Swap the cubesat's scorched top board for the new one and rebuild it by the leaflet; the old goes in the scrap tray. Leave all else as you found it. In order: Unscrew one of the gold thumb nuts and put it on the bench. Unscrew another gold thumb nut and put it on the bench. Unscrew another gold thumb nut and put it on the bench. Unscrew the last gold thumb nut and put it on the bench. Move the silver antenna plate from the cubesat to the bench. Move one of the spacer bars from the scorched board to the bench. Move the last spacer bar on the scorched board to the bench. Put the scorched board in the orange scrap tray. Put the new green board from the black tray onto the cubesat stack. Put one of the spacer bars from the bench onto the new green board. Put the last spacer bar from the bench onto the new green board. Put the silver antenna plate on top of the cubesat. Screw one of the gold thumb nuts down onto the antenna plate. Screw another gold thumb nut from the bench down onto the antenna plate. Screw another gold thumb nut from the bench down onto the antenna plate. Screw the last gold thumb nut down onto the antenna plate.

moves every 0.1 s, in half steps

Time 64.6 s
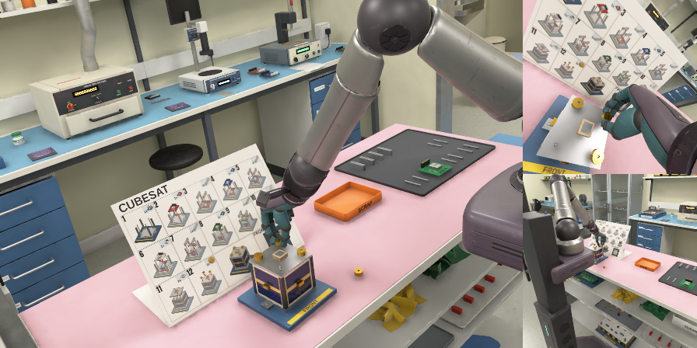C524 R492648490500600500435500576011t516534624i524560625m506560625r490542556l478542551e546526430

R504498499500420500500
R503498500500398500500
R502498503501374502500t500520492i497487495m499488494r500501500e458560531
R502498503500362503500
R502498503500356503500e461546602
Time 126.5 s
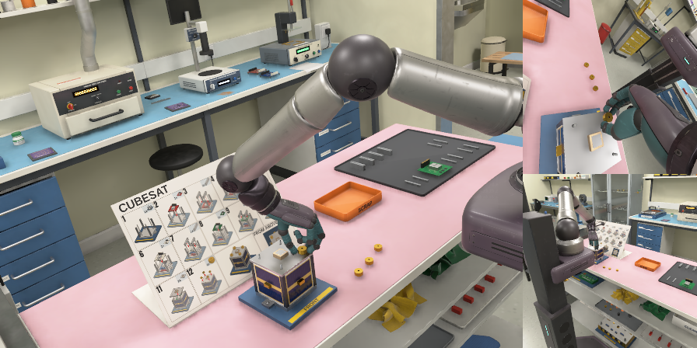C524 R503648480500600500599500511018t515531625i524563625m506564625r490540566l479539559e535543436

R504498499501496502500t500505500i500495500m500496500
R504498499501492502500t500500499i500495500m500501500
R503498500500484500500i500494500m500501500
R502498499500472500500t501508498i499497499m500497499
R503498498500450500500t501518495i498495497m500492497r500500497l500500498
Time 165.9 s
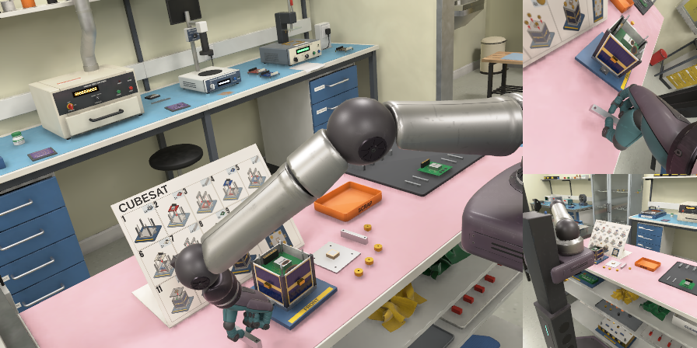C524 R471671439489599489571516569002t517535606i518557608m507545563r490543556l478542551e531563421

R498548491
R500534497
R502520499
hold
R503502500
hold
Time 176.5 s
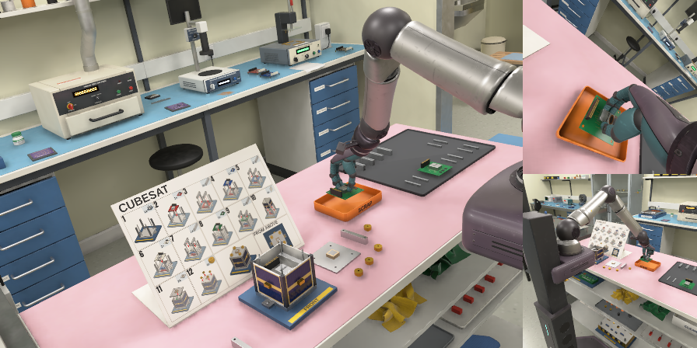C524 R542663576500600499438501578021t515529624i524564625m507564625r490543556l478542551e559543498

R520510533
hold
hold
hold
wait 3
R499498498
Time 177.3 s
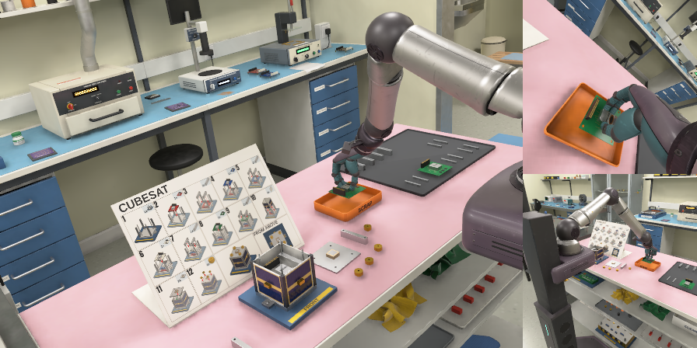C524 R543664579500600500435500576021t515529624i524564625m507564625r490543556l478542551e561546502

hold
hold
hold
hold
R503510498
R505522494
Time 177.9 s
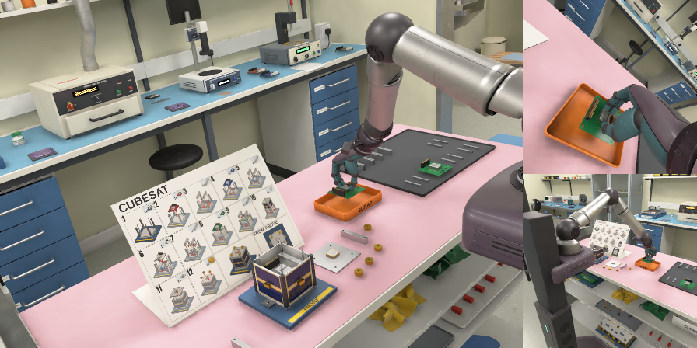C524 R543664579500600500435500576021t515529624i524564625m507564625r490543556l478542551e561546502

R505536494
R504540495
R503540498t503519494i498490497
R502536499
R502530499
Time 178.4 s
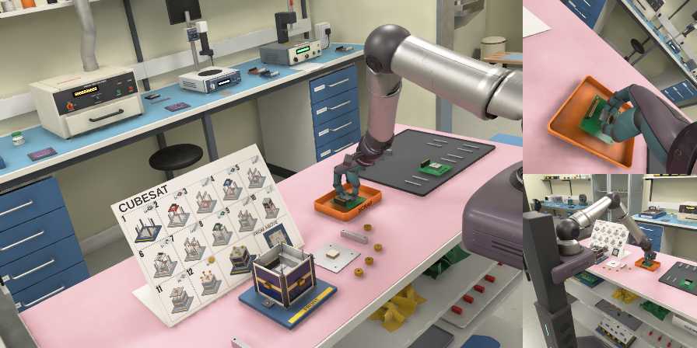C524 R543673578500600500435500576021t516529624i523565625m507564625r490543556l478542551e561552504

R502520499
R502512499
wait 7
Rt501510498i499495499m500495498
Rt500499500i500499500m500499500
Rt500498500i500502500m500502500
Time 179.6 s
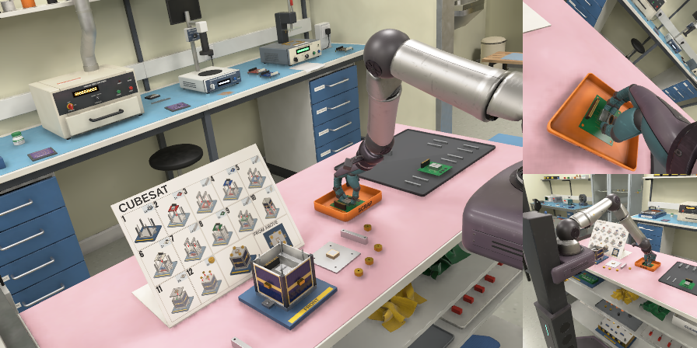C524 R543675579500600500435500576022t516528624i523565625m507564625r490543556l478542551e560555505

R503498498t500496500i500504500m500504500
R503486498i500504500m500504500
R502470499502502499500i500503500m500503500
R502452499502506499500i500502500m500503500r500498503l500500502
R502446499500514500500t500499500r500498506l500499503
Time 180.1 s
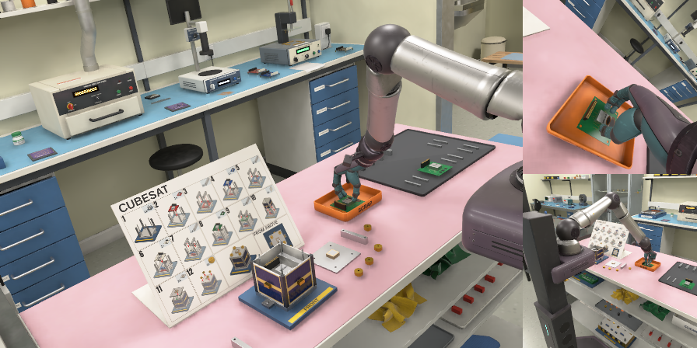C524 R543671579500600501436500576030t516524624i523570625m507569625r490542556l478542551e560551504

R503456498500540500500r500499505l501497504
R507470502500568500500r500499503l501498505
R528484511500582500500r500500502l500500503
R558490527500582500500r500500502l500500503
R594494542500574500500r500500502
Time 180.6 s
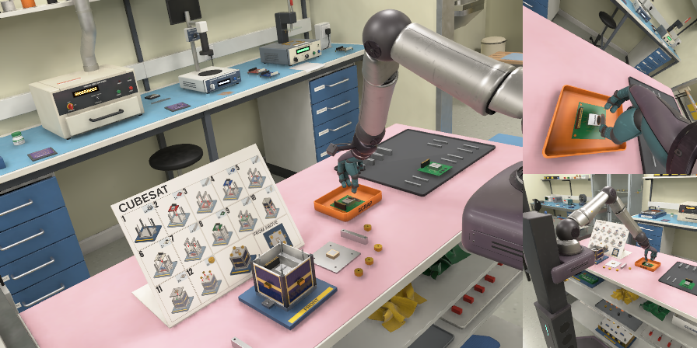C524 R547665580500600501474500597032t516523624i523570625m507571625r490541562l478540557e560544500

R618492554500564500500r500500502l501499502
R630492560500556500500r500500502e592490559
R634490562500554500500t499499500r500500502
R634490562500552500500r500500502l500500501
R632490563500554500500
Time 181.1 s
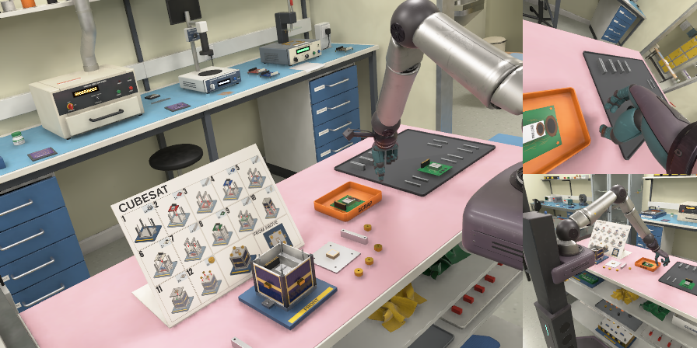C524 R574663593500600500519500598032t515523624i523570625m507571625r490540565l479539559e578542511

R631492562500552500500
R631492562500554500500
R633492560500552500500e579530538
R631490562500552500500e578538537
R629492558500552500500e575546534
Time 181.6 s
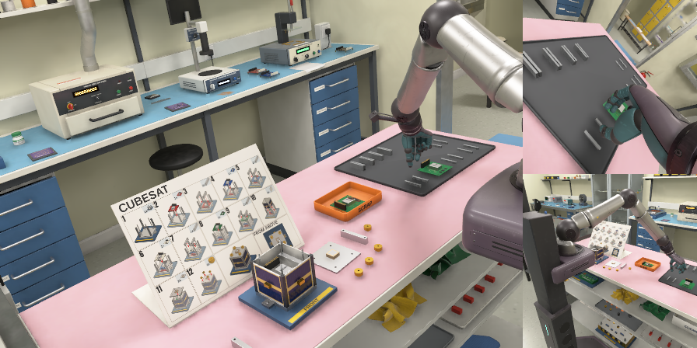C524 R602662607500600500555500583033t515523624i523570625m507571625r490540566l479539560e595547520

R619490556500548500500
R597492542500538500500
R567494530500528500500
R535496514
hold
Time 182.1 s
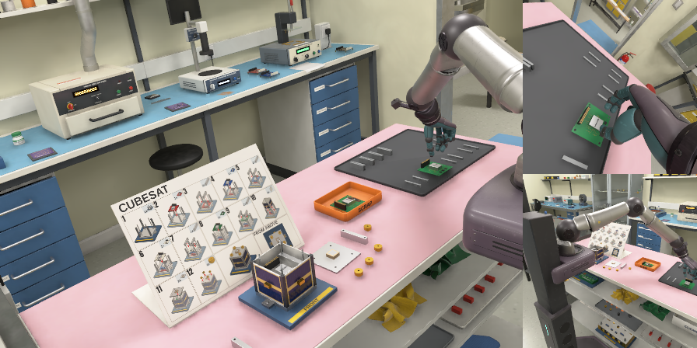C524 R620661616500600499575501566033t515523624i523570625m507571625r490540566l479539560e606556525

R504498499502502499500
hold
hold
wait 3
R498496497
hold
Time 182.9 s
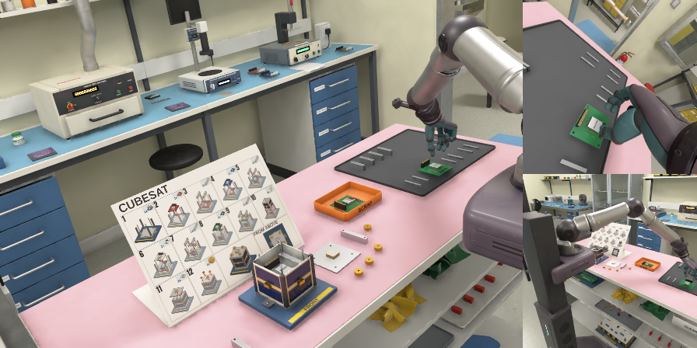C524 R621661617500600500576500565033t515523624i523570625m507571625r490540566l479539560e606556525

hold
hold
R496510495
R495522494
R493536490
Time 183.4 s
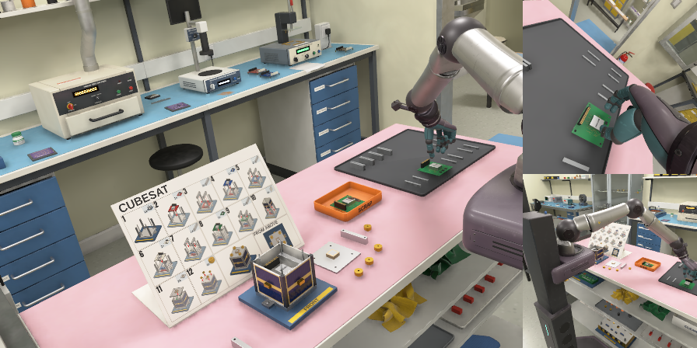C524 R621663616500600500576500565033t515523624i523570625m507571625r490540566l479539560e605557525

R493542490
R494542492
R496536495
R499528496
R499522496
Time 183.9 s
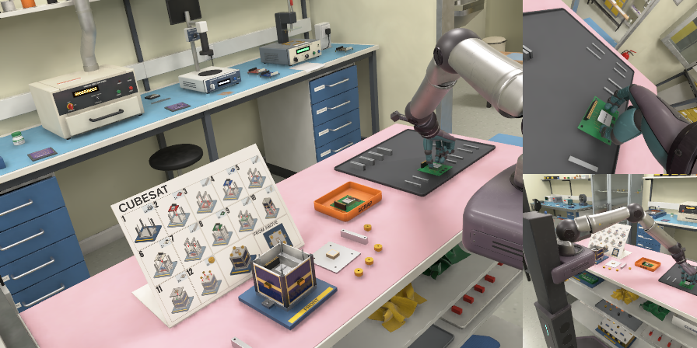C524 R620671615500600500576500565033t515523624i523570625m507571625r490540566l479539560e603563526

R500514497
hold
hold
hold
Rt500504500i500495500m500495500
hold
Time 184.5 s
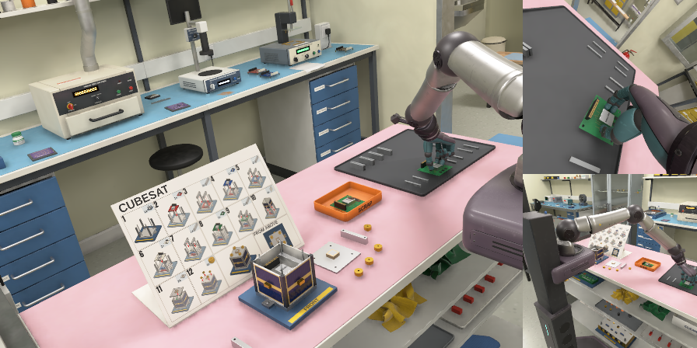C524 R620673615500600500576500565029t515524624i523568625m507568625r490540566l479539560e603565526

Rt500504500m500495500
Rt500503500i500495500m500495500
Rt500503500i500495500m500495500
Rt501500500i500499500m500499500
Rt501509498i500498499m499497498r500500499l500500499
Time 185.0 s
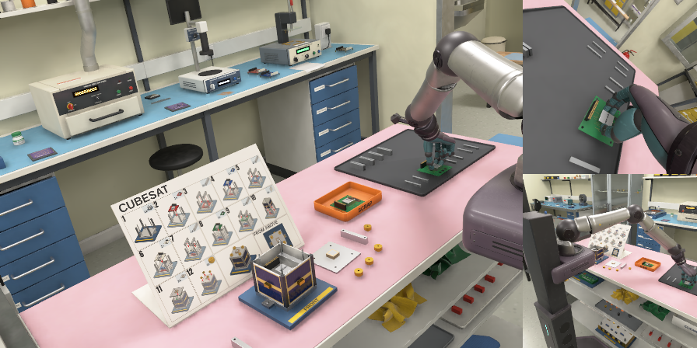C524 R620673615500600500576500565024t515525624i524564626m507564626r490540566l479539560e603565526

Rt502517496i499494498m499494497r500500497l501500497
R499496498t502522493i499491497m499491496
R500484497i499490497r500500497
R498468497t501521493i499488496m500489496r500500497l501500497
R494454492t501520494
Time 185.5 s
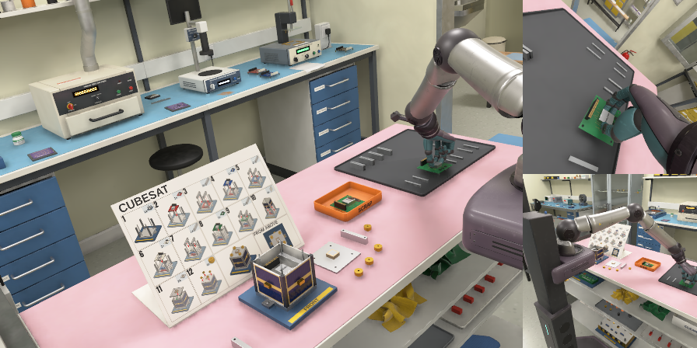C524 R620670615500600500576500565021t515528624i524564625m506564625r491540562l480539556e603563526

R486448481r500500497
R461452454i498489497r499500497l500500498
R434462429e449426468
R412470406500498500500e432422459
R404472395r500501498l500501498e423426450
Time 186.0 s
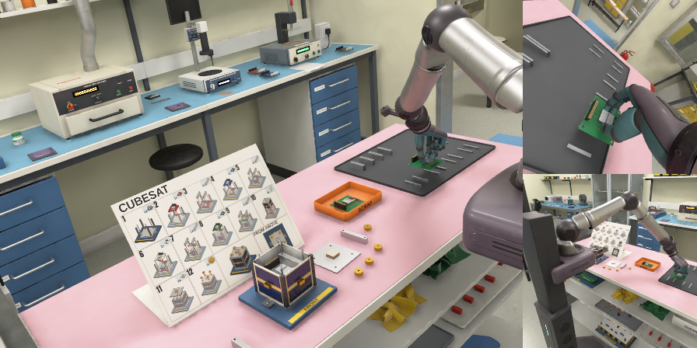C524 R608662603500600500576500565021t515528624i524563625m507564625r490540559l479539553e595549521

R400474390e418432444
R399476388e420440440
R399476388500498500500e425446436
R400476390t502521493r500501499l500501499
R400476390
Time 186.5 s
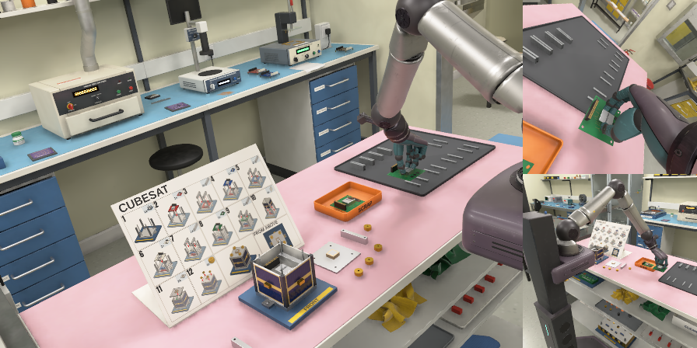C524 R586656580500600501575499566021t515528624i524563625m507564625r490541557l479541551e578535507

R400476390
R400476390497498500500r499502499l500501500
R400476390e455464434
R400476390e462468436
R400476390500498500500e465470436
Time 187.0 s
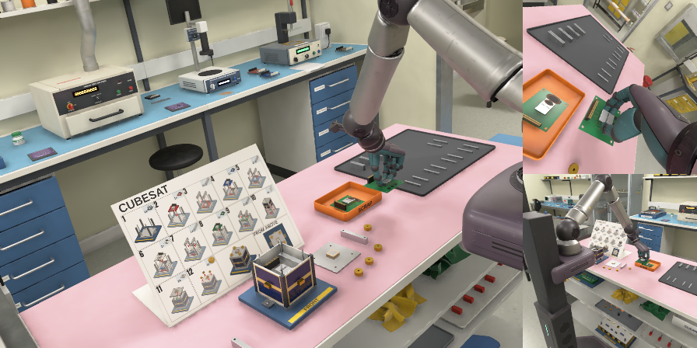C524 R564651556500600500574500567021t515528624i524564625m507564625r490543556l478542551e566527492

R400478390
R401478392
R400478393498498501500
R401478392
R401476392e476490445
